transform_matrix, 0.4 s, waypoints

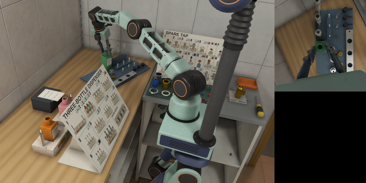R 612 -447 998, -4 -34 -94, -99 14 -1, 42. Base. Camera -11 902 1722, 23 -79 -57, -95 -32 7
matrix: -0.132 -0.990 -0.043 0.612 -0.930 0.139 -0.340 -0.447 0.343 -0.005 -0.939 0.998; gripper: 0.042
base: 0.000 0.000 0.000

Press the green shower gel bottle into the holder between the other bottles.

matrix: -0.132 -0.990 -0.041 0.612 -0.930 0.138 -0.340 -0.447 0.343 -0.007 -0.939 0.988
